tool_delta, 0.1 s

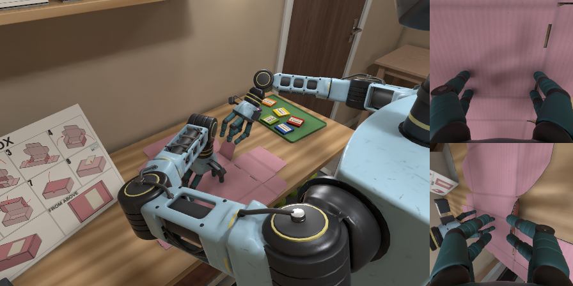R 59 574 772, -50 75 -43, 57 66 50, 25, tips 19 -25 131, 19 16 129, -19 17 128, -19 -26 131. L -30 644 616, 0 100 1, -76 0 -65, 104, tips 19 61 131, 19 -59 131, -19 -59 132, -19 60 131. Base. Camera 659, 0 61 79, 100 -1 0

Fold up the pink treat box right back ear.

R501481526497499500497t500505500i500502503m500501503r500505500 L500501507500501500499t500499501i500499500m500500500r500499500 B500500500
